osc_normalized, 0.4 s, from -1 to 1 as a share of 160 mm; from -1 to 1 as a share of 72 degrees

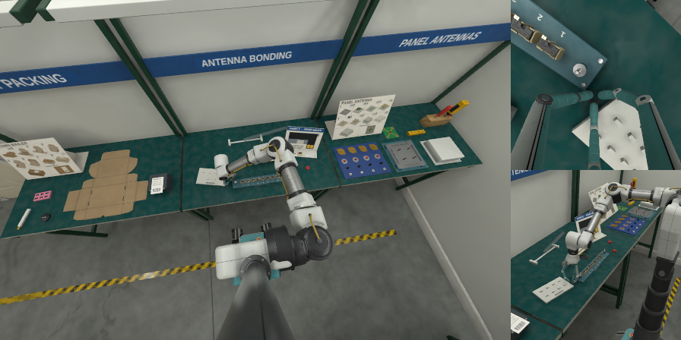R 504 109 12, 1 0 -100, -10 99 0, 13, tips 0 -12 200, 10 6 199, -14 4 200. Base. Camera 40 -13 1159, 41 -6 -91, -16 -99 0

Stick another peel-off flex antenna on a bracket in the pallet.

[-0.056, 0.009, 0.001, -0.005, 0.000, 0.025, 0.91, 0.000, 0.000, 0.000, 0.000, 0.000, 0.000, 0.030, 0.013, -0.005, 0.000, 0.000, 0.000]
